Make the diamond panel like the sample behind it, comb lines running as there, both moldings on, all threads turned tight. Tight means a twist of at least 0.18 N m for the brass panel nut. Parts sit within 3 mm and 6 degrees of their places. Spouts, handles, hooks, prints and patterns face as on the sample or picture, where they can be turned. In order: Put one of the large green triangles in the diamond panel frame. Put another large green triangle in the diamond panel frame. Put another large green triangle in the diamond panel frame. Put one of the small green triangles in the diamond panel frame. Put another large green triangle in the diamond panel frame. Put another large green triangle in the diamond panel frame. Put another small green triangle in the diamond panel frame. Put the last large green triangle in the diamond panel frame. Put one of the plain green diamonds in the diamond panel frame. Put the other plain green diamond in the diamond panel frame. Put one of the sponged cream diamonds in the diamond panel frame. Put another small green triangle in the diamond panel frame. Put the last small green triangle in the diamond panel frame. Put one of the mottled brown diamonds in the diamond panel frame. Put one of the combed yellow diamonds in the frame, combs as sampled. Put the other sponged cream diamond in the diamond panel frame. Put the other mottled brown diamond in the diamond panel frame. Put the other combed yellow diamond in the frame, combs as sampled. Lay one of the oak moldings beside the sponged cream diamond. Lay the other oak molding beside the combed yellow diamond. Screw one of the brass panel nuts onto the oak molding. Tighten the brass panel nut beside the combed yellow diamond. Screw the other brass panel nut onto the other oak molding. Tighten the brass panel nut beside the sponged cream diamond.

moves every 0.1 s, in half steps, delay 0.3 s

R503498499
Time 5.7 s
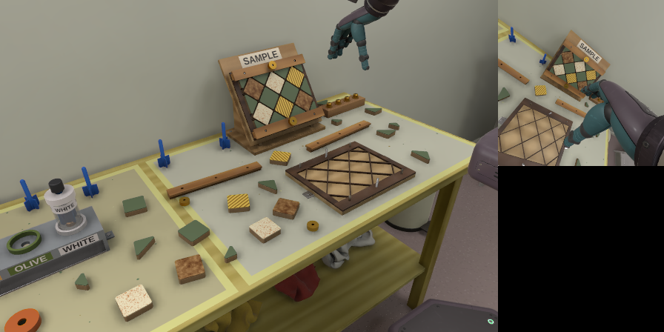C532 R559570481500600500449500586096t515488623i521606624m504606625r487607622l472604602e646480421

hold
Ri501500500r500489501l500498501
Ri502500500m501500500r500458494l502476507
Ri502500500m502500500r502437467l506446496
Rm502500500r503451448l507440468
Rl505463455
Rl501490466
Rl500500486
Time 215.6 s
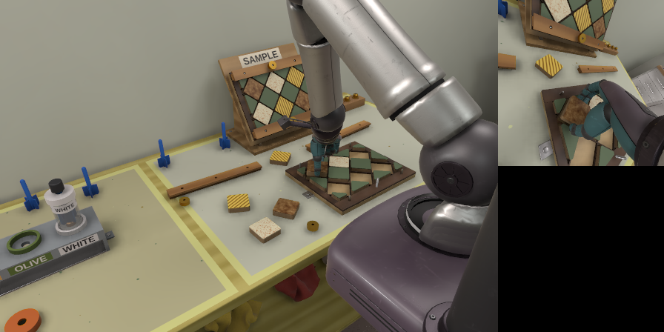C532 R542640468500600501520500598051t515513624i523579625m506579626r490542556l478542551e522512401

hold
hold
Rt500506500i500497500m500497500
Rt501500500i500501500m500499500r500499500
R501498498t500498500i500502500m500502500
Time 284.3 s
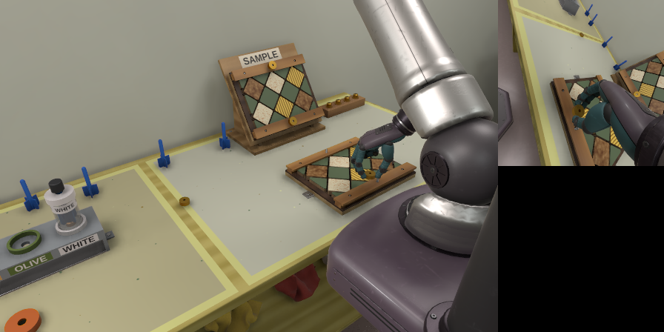C532 R574632448499600500402499522020t515529624i524563625m506564626r490543556l478542551e551516421

R504512501
hold
hold
hold
hold
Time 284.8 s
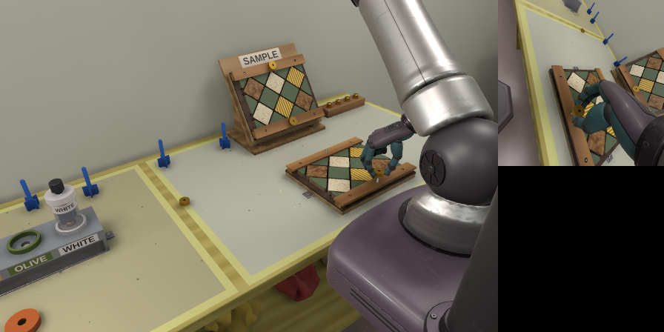C532 R579635451500600500402500520021t515528624i524564625m507564626r490543556l478542551e553519424

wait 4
R500500496
R500504496
R500506496
R501508498
R501510498
R501510498
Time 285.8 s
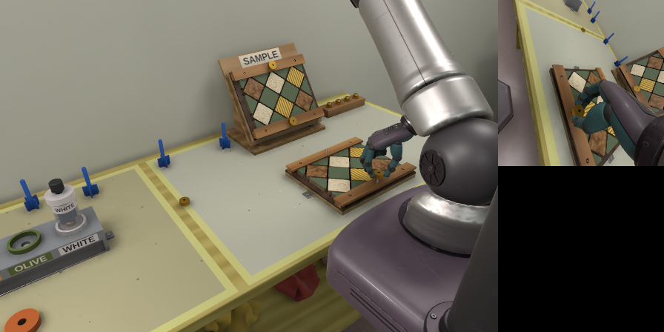C532 R579635451500600500402500520021t515528624i524564625m507564626r490543556l478542551e553519424

R501510498
hold
hold
hold
R501498498500524500500
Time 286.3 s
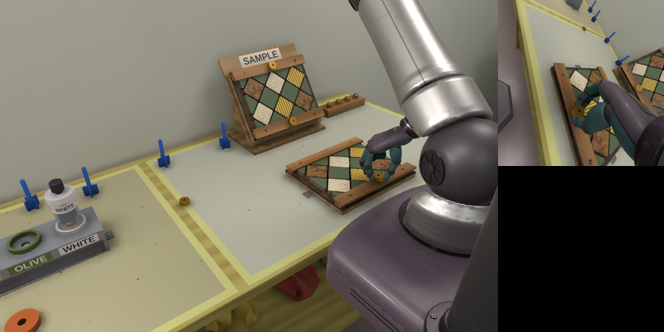C532 R579637451500600500402500520021t515528624i524564625m507564626r490543556l478542551e553521425

R501498498500550500500
R499498497500582500500
R499498497500602500500
R498498499500614500500e472466467
R498498499500620500500t502513496m499492497
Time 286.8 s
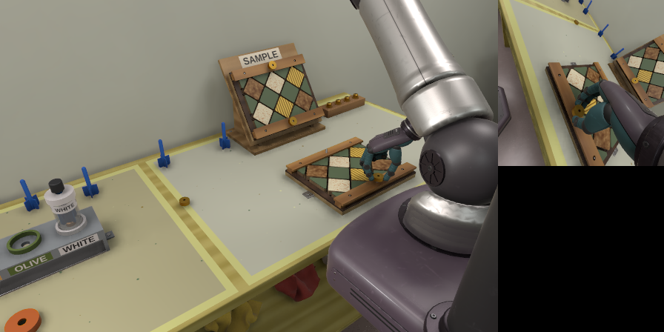C532 R579637451500600500409500542021t515528624i524564625m507564626r490543556l478542551e553518424

R498498499502622501500t503515496i499494498
R499498497502622501500t503517495m499492497e435474452
R499498497500622500500t502518495
R500498500500620500500
R500498500500620500500e394502436
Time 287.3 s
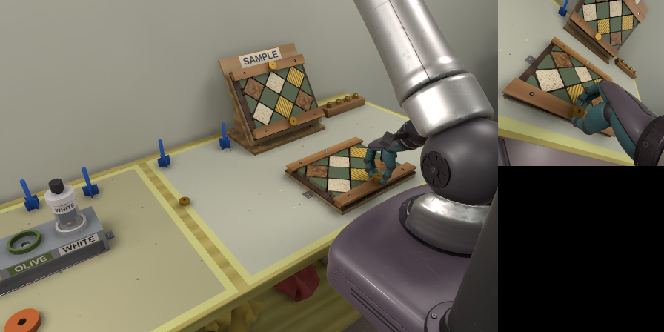C532 R579637451500600500472500596020t516528624i524563625m506563625r490543556l478542551e545511416

R500498500500620500500
R500498500500622500500
R499498502500622500500
R499498502500622500500
R497498501500618500500
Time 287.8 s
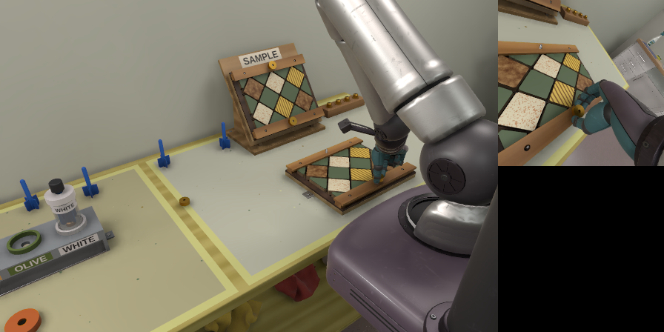C532 R579638451499600500556500583020t516528624i524563625m506563625r490543556l478542551e525511404

R497498501501606498500e435566485
R499498502501586498500t500516495
R501498503500556500500
R501498503
Rt500513497i499494499m500492497
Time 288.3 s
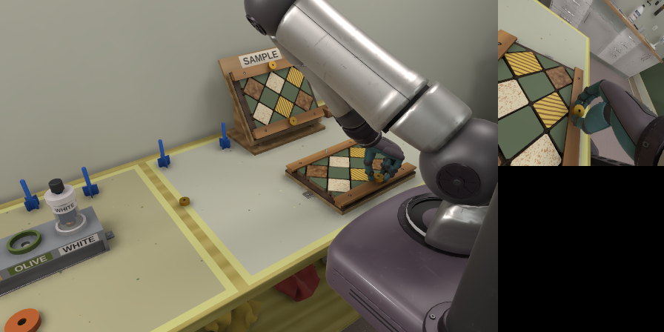C532 R579638451500600501599500516020t516529624i524564625m506564626r490543556l478542551e509523398

Rt501514496
Rt501515495i499493498m500491496
Rt502516496
Rt501508498i500497499m500495498
Rt500499500i500500501m500500501
R500496500500486500500t500498500i500502500m500502500
R500496500500462500500t500496500i500504500m500504500
R501498498500432500500t500490500i500511499m500510499r500499502l500499501
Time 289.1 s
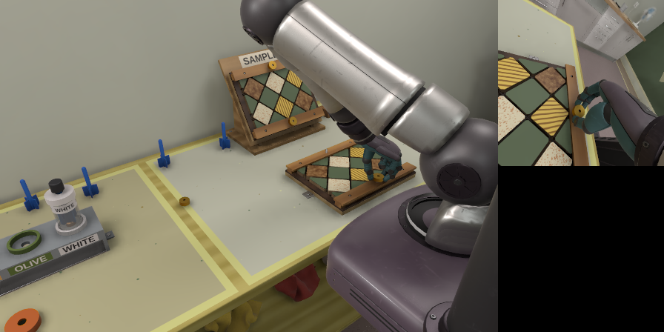C532 R578637451499600501600500504022t515528624i524564626m506565626r490543556l478542551e508525399

R503498497500406500500t500480500i500521500m500524499r500497503l500500503
R503500497501388498500t500481500i500520500m500521499r500498506l500499503
R501500496501378498500m500512500r500499504l501498506
R499500497500374500500
R499498497502374501500r500500502l500500503e620458561
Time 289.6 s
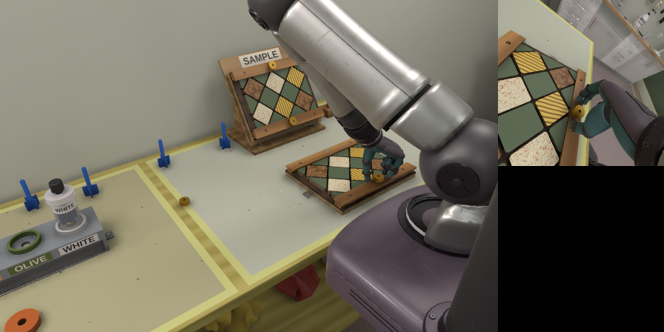C532 R579637451500600500587500550061t515510625i524584626m506587625r490540559l478541554e514517399

R499498497501374503500r500500502l500500502
R500500496501374503500r500500502e615490563
R500500496499374502500r500500502
R501500496499374502500r500500502
R502500494499374502500e577522550
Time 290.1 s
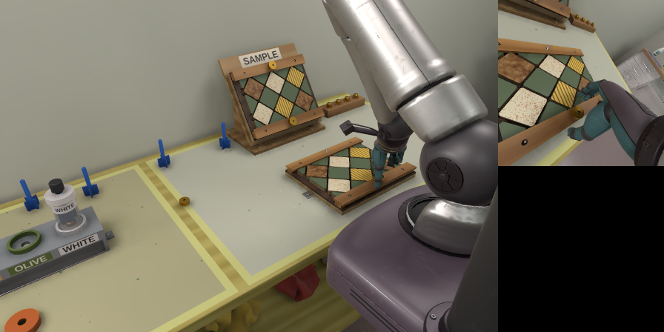C532 R578637451501600500513500599070t515504624i524589625m506590626r490540564l478539559e537509410

R505500493499376502500
R507500494499376502500
R508500497500374500500
R508500497500382500500
R508500497498398499500
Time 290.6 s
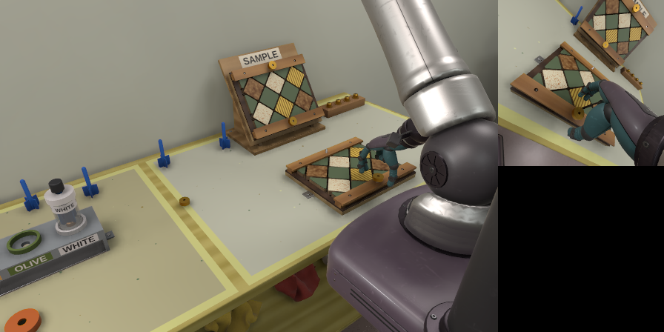C532 R578637451500600501430499571070t515504624i524589625m506590626r490540565l479539559e553513420

R505500498498428499500
R505500498500460500500
hold
R501500498500496500500
hold
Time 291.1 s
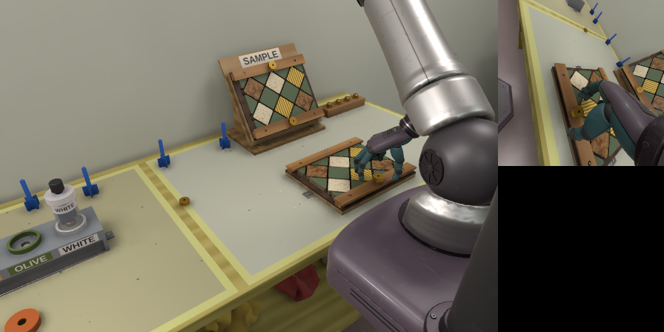C532 R579637451500600500401500512070t515504624i524589625m506590626r490540565l479539559e556519425

hold
R501498498500500500500
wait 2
R476500490
R449502482
R433502480
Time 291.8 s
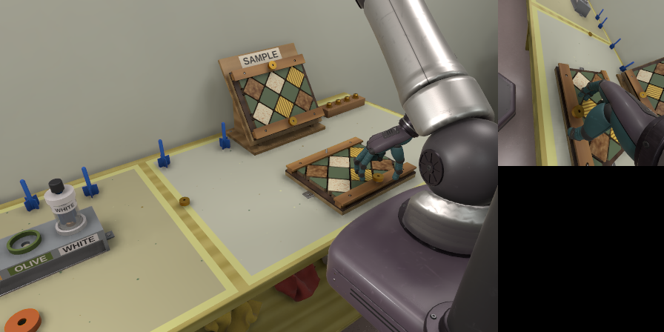C532 R579637451500600500401500510070t515504624i524589625m506590626r490540565l479539559e556520425

R432502486
R445500502
R455500521
R475500540t497505501
R497500551t493505500
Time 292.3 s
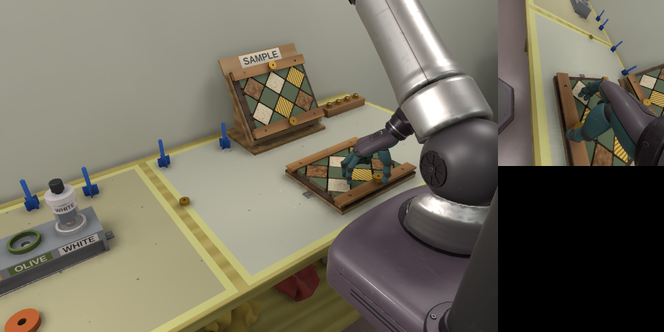C532 R568638448500600500401500511074t518500624i524589625m506590626r490540565l479539559e550517422

R523500546t489504500
R543502528t488498499e518522520
R548500498t493495499
R543500474t497494499
R521500459t500494500
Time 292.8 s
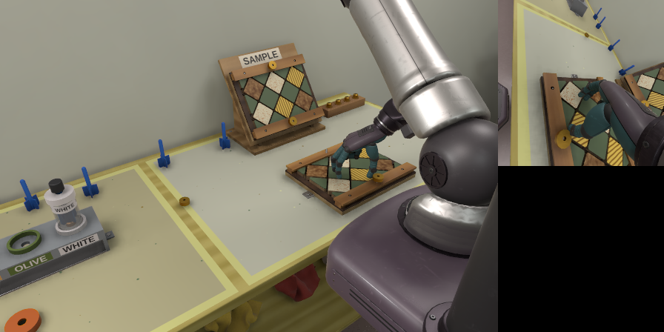C532 R567638456500600500401500511064t513510625i524589625m506590626r490540565l479539559e549519423

R500500452t503495500
R474500462t506497501
R458500477t509502501
R452500502t508506501
R459500527t503509501
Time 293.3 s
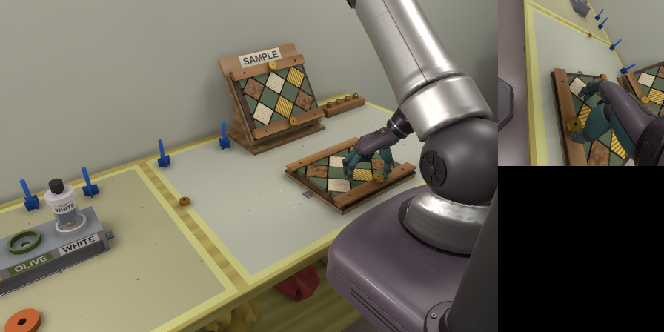C532 R571638449500600501401500510077t509498623i524589625m506590626r490540565l479539559e551518423

R482498545t498509501
R506500550t494507500
R530500538
R546502519t490497500
R546500488t493493500
